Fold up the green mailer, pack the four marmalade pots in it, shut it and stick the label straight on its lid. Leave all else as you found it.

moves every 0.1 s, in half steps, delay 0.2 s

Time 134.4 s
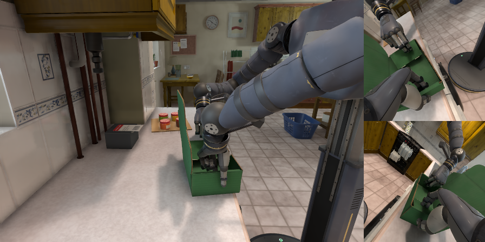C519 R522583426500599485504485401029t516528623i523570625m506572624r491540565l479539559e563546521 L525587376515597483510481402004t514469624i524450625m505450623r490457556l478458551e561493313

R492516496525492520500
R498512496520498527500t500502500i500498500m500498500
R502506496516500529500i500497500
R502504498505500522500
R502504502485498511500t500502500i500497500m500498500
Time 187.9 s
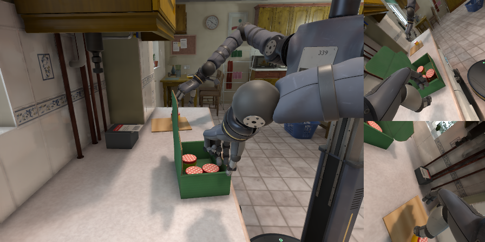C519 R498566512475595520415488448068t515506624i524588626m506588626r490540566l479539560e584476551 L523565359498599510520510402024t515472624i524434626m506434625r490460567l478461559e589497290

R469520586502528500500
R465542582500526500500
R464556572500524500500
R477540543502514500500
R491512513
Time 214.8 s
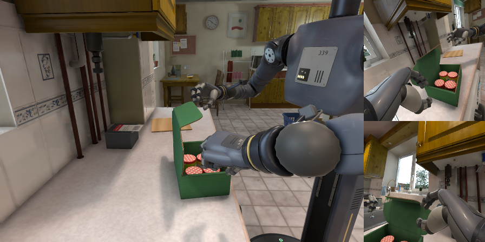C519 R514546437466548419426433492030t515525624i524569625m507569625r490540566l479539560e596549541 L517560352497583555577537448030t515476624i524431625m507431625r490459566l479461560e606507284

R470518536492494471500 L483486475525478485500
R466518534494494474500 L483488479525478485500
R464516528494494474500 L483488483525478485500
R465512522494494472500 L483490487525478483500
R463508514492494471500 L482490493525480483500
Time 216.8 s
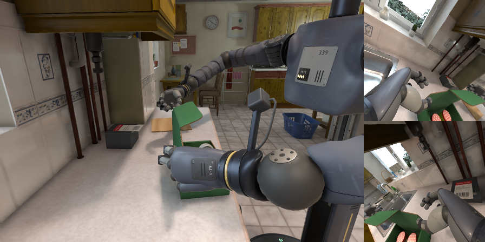C519 R487550444511534407401500488030t515525624i524569625m507569625r490540566l479539560e560513545 L498550348489534593599500512030t515476624i524431625m507431625r490459566l479461560e599510286

R507518454500500506500 L499518544500500506500
R511520445500500506500 L499520554500500506500
R511516451500500506500 L499516550500500506500
R506508468 L500510530
hold
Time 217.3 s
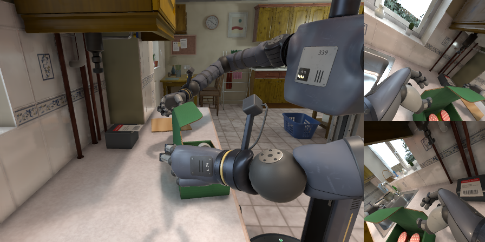C519 R489554433510535407401496488030t515525624i524569625m507569625r490540566l479539560e556520541 L497554359488534593599504511030t515476624i524431625m507431625r490459566l479461560e597515288

hold
Rt500504500i500496500m500497500 Lt500497500i500504500m500503500
Ri500495500m500496500 Li500505500m500504500
Rt500504500 Lt500497500i500505500m500504500
Rt500504500i500495500m500496500 Lt500497500i500505500m500504500
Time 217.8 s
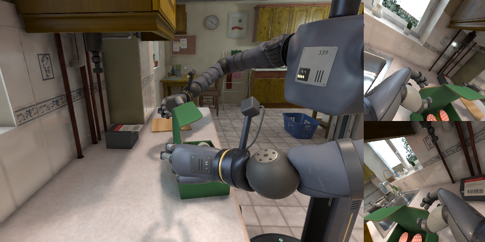C519 R489555432510535407401495488025t515527624i524566625m506567625r490540566l479539560e556521541 L497555360488534593599505512026t515474624i524434625m507433625r490459566l479461560e597516288

Rt500504500i500495500m500496500 Li500505500m500504500
Ri500495500m500496500 Lt500497500i500505500m500504500
Rt500504500i500495500m500496500 Lt500497500i500505500m500504500
Rt500504500i500495500m500496500 Lt500497500i500505500m500504500
Rt500504500i500495500m500496500 Lt500497501i500505500m500504501
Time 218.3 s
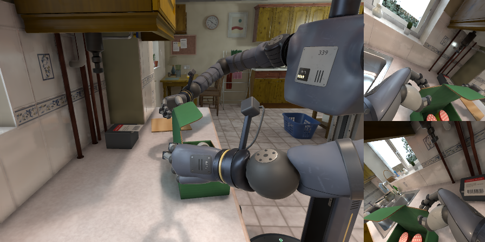C519 R489555432510535407401496488013t515532624i524559625m506561625r490540566l479539560e556521541 L497555360488534593599504512015t515470624i524441626m507439625r490459566l479461560e597516288

Rt500504500i500495500m500496500 Lt500497500i500506499m500505500
Rt499504500i500494500m500496500 Lt499496500i500506500m500505500
Rt499504500m500496500 Lt499495500i500502500m500506500
Rt500501500i499499499m500496500 Li500499500m500505500
Rt500499500m500496500 Lt500495500i499499499
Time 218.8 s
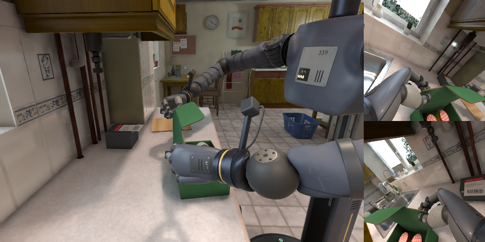C519 R489555432510535407401496488002t515537625i525553626m506555625r490540566l479539560e556521541 L497555360488534593599504512003t515465624i524447627m507446626r490459566l479461560e597516288

Rt501511496i498493497m499497498r500500499l500501499 Lt501495498i499505498m499502498
Rt502522491i497488496m499493495r500500497l501500497 Lt502484494i498510496m499507496r500500498l500499498
Rt503530486i496485494m499490493 Lt503475489i497514494m499511493r500500497l501500497
Rt503528487r500500497l501501497 Lt504471487i496513494m499511494l501500497
Ri497485494r500500497l501501497 Lr500500497l501500497
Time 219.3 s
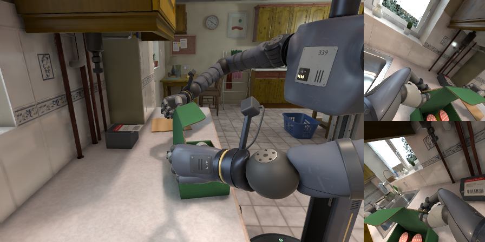C519 R489555432510534407401496488000t515539624i523551626m506552624r490540563l479539557e556521541 L497555360488534593599504512000t515464624i524452625m507451624r490459564l479461558e597516288

Rt504526488 Lt503471487i494511495m498508495r500500497
Rr500500497l500500498 Ll500500498
R500502500 Lr499500497l500500498
Rr500501497l500500498
Lr500499497l500499498
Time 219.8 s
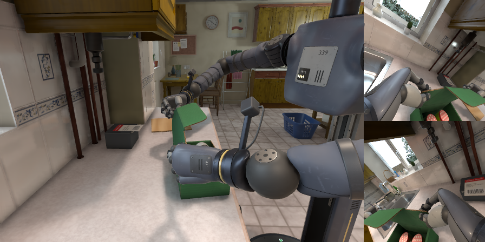C519 R489555432510534407401495488000t514539624i521551626m507552624r490540559l479540554e556521541 L497555360488534593599504512000t515464624i525452625m507451624r490460559l479461554e597516288

hold
R502502500500502500500r500501498l500501499 L502498500500496500500
R510504501498514502500 L510500503502484502500m498508496r499499499l500499499
R520504499498526504500 L518500505502472504500
R526504500498534504500t503527488r499502499l500501499 L526500508502466506500
R526504498498536504500 L525502510502466506500m499509495r500499499l500499499
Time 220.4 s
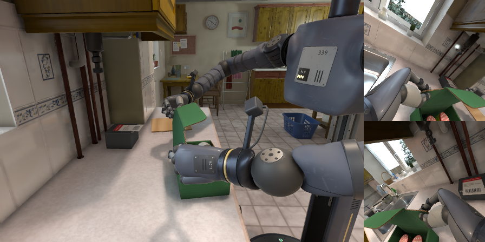C519 R490555432500533406400494498000t515539624i521551626m507552624r490542556l478541552e560526542 L499555360477533591597505523000t515463624i525452625m506450624r490458557l478459552e602520287

R522504495496538504500 L521502511502464504500
R520504493496538504500 L519502513504464504500
R523504491496536504500t504525488m498487493 L519502515504464506500
R525504489496536504500 L519502517504462506500e533584546
R523506487494538504500 L519502519506462506500
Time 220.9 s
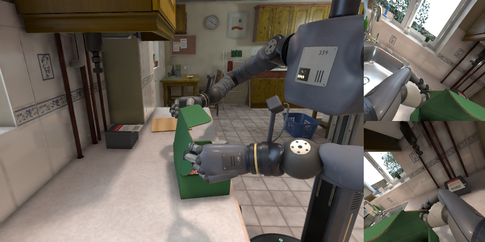C519 R495555432466530411406491532000t514540624i521551626m506554624r490543556l478542551e569542539 L504556361446531579584509554000t514463624i525452625m507450625r490458556l478458551e617542293

R521506487494538502500 L517502519506464506500t505472487i495512495m498510494r500499500
R521506485494536502500 L517502521504464506500
R521506483496536502500 L515500523504464504500
R521506481496536502500e519574417 L514500527506464504500e499570580
R519504477494536500500t503524489i499484493m501488494e518568409 L514500529506462504500t504472487i492514494e495566586
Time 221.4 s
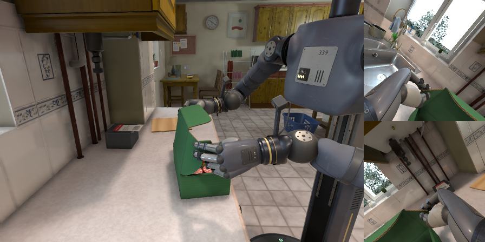C519 R499556431437525427423491563000t513541623i521552626m504554625r490543556l478542551e576562523 L507556363421526556560509580000t516463624i527452625m507450625r490457556l478458551e622562309

R518504473494536500500e518562399 L512500531506462502500
R518504471496536500500i497485494e516554397 L512500533506466502500
R513500479496522500500t500526488i493489495 L509498525502478502500
R507498488498508500500 L503498514
Ri494487494m500491495 L502498508500500500500m498508496
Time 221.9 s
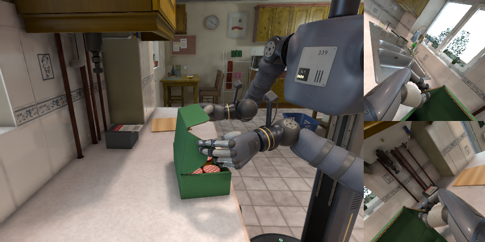C519 R503557427418522448446494584000t516540624i526552626m505552624r490543556l478542551e580576501 L510557368407522530532506594000t516463624i526450626m507450624r490457556l478458551e621576330

Ri496485493
L500498506
R502502496t500523490i497486494 L500498508t504474488
R507504478498506504500t499520492i496489496m500492496 L503502524500494506500t503477490i494514494m499506497
R516506461496514508500t499518493i496490497m500494497 L507506543501486510500t503479491i494513495m499505498
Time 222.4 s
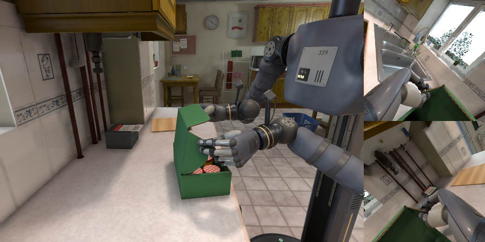C519 R503557426417522449446494584000t516540624i526552626m506552624r490543556l478542551e580577500 L510557369407522530532506595000t516463624i525450626m506450624r490457556l478458551e620576331

R524514465497514512500t498516493m500495497 L513512543501488512500t502480492i495512495m500503499
R527520480497508514500t497515494i496489496 L520520531499494512500t501481493
R531528490497500512500t496514494m499495497 L525528524499500512500t501483493i498513495
R532534496499498512500i496489496m499495498e517500519 L529534520499504512500t501483494i495513495
R530540498499496510500 L529538518497506510500t500483494m499504498
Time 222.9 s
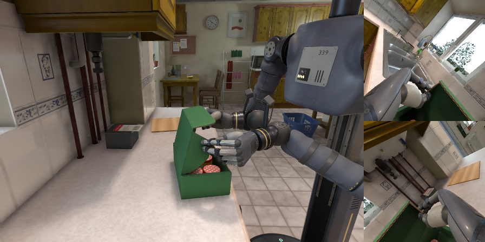C519 R509560422410511458457492590000t516538624i526555627m506553624r490543556l478542551e585580491 L514560374402512519520508598000t517464624i526448626m507449625r490457556l478458551e625580342

R526540498500496508500t498515495m500497499 L523540513498506508500e525494485
R516532503t499515495 L516532505i497513495e515494483
R504518508 L506518496500504500500i497512495m500503498
R498510506m500498499 L500510498
Rt501515495 Lt502483494m500502499
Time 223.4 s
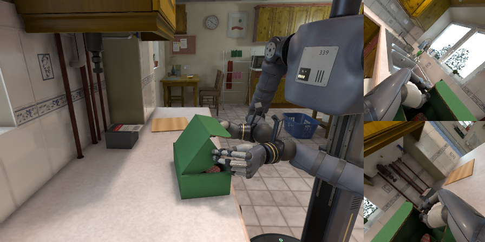C519 R515567424410504458457490590000t513538624i525553626m506552624r490543556l478542551e589580496 L520567374402504519520510598000t515464624i525449626m506450625r490457556l478458551e631579338

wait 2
R496502496t501508497i499495498m500499499
R496500496t500501500i500499500m500499500
Rt500499500i500502501m500502500
Rt500498500i499503501m500503501
Rt500497499i500506501m500505500
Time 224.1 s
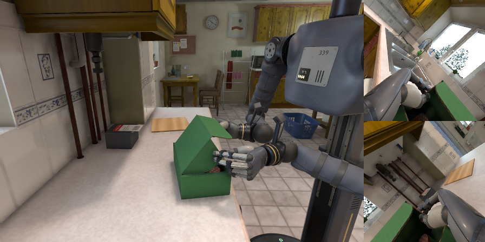C519 R515567424410505457457490590002t513536625i525553627m506552624r490543556l478542551e589579497 L521567373402504520520510597000t514464624i524449626m506450625r490457556l478458551e631579338

R504498500t500494499i499508499m500508500r500499502l500499501
R544496507t501492500i500513499m500510501r500498504l500499504
R577494517500498500500t501495500i500513497m500508501r500497505l500499503
R561492526506488498500t502497500i500506498r500499506l501499505e523482553
R520492531512478497500i499499499l500500503 L498504506
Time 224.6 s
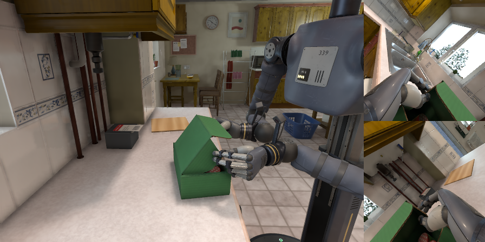C519 R521567424410506456456489589019t513529624i524564626m506562625r490541559l478541553e594579500 L520567373402504520520510597000t514464624i524450626m506450625r490457556l478458551e631579338

R494492536516472497500t501500500r500501504l500500503
R486490537518470495500r500500502l500500502
R482488535518470495500r500500502
R478486531518470495500
R476486527518470495500r500499501
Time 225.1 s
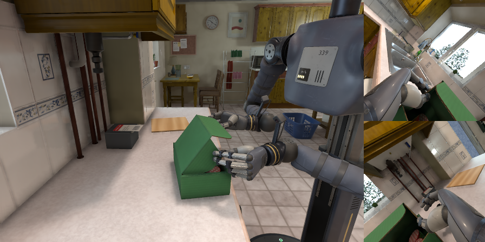C519 R525564433423516439437480575023t515528624i523566625m506565625r490541565l478540558e589566523 L520567373402504520520510597000t514464624i524450626m506450625r490457556l478458551e631579337

R475486521520470495500t500501500i500499500m500499500l501499501
R475486515520470501500t500504499m500498499
R475488511520472505500t500501500m500499500
R473488508519474509500t500503500m500498500
R472486506519474513500t501506498i500498499m500497499r500501498l500500498 Lt503483494m500501500
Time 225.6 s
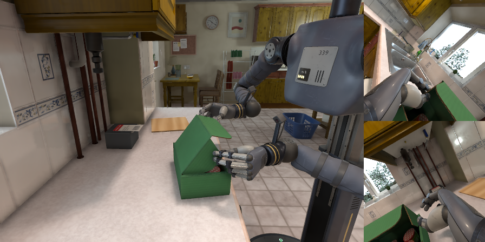C519 R520561437443530424418470549020t515530624i523565625m506564625r490540566l479539559e579545540 L520567373402504520520510597000t514464624i524450626m506450625r490457556l478458551e631579338

R470486506519474515500t500501500i501500500m500499500r500501500l501500500
R470486506519474515500t500497501m500502501l500500501
R470486506519474515500m500503501r500500501
R468484506521474515500i500500501
R468484506521474515500
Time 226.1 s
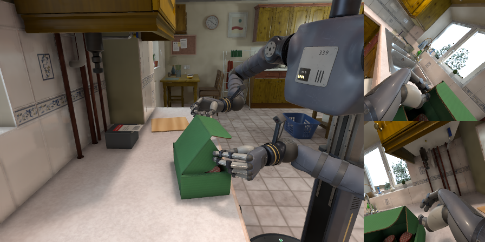C519 R513558438458539418415452521018t515531624i524564625m506563625r490541566l479539559e574530547 L520567373402504520520510597000t514464624i524450626m507450625r490457556l478458551e631579338

R468484506519474515500
R472486504519474513500
R474486502517474513500e502496502
R480486495513478513500e521544491
R486492499511484509500e543580485
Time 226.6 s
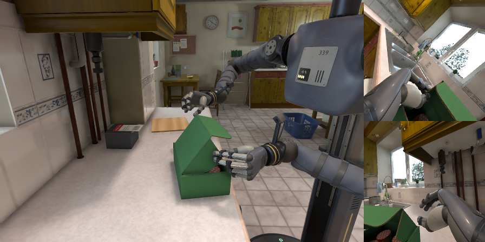C519 R505554439473550418421439489020t515529625i524564626m506565625r490540566l478539560e573523549 L520567373402504520520510597000t514464624i524450626m507450625r490457556l478458551e631579338

R488496503512488507500e552598473
R486496507511490509500e549608455
R484494507513486511500e527584458
R484492505515478513500e494542470
R484486499517474513500e469514480
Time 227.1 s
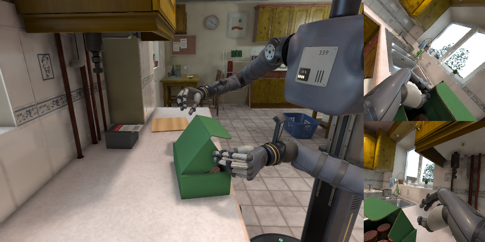C519 R501552439480557421429435471020t515529625i524564626m506565625r490540566l478539560e583547540 L520567373402504520520510597000t515464624i524450626m507450625r490457556l478458551e631579338

R486488495519472511500e457502485
R489490489522470507500e447496485
R487490483520470507500e439492480
R485490477520472507500e435490476
R486492471522472507500
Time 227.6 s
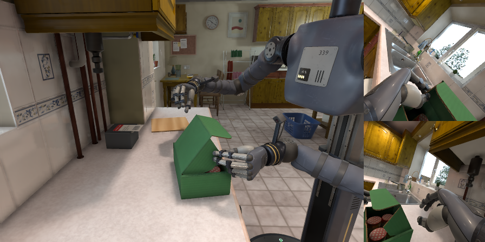C519 R498550438493570429447437443020t515529625i524564626m506565625r490540566l478539560e571548535 L520567373402504520520510597000t515464624i524450626m507450625r490457556l478458551e631579338

R484492465522472507500
R484492461520472507500
R487492457520470507500
R487494453520470507500
R487494451520472507500
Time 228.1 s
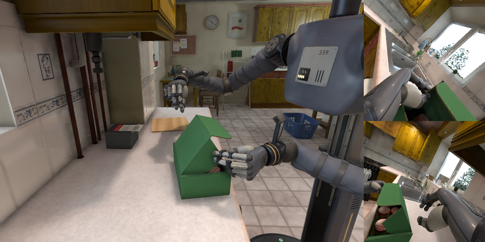C519 R495548429506582443470447420020t515529625i524564626m506565625r490540566l478539560e552545524 L520567373402504520520510597000t515464624i524450626m507450625r490457556l478458551e631579338

R487494451520472507500
R492496467514480505500
R497498488506492502500
hold
hold
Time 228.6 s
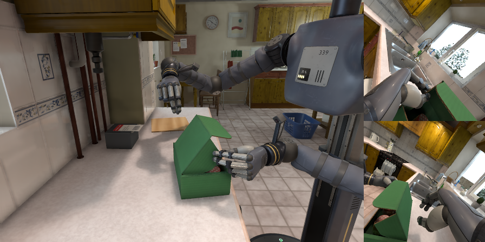C519 R493547418512591459493460409020t515529625i524564626m506565625r490540566l478539560e538541511 L520567373402504520520510597000t515464624i524450626m507450625r490457556l478458551e631579338

hold
hold
hold
R498502502
hold
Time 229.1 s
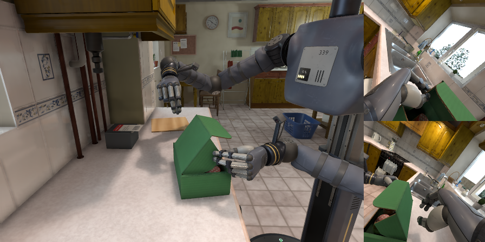C519 R493547418512591460493460409020t515529625i524564626m506565625r490540566l478539560e538541511 L520567373402504520520510597000t515464624i524450626m507450625r490457556l478458551e631579338

hold
R508506460
R517514421
R521516413
R522516427 Li498509497
